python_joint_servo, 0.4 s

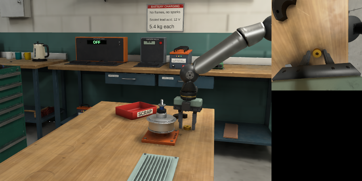R joints 37 24 38 108 -18 54 -73, 512 -53 14, 0 0 -100, -99 13 0, 44. Torso joints 395. Camera 418 1104 406, 26 -94 -21, -96 -27 0
arm.servo_j([0.643, 0.425, 0.660, 1.879, -0.317, 0.942, -1.275])
arm.gripper.move(0.044)
torso.move(0.395)

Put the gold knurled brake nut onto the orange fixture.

arm.servo_j([0.646, 0.420, 0.662, 1.878, -0.313, 0.946, -1.278])
arm.gripper.move(0.000)
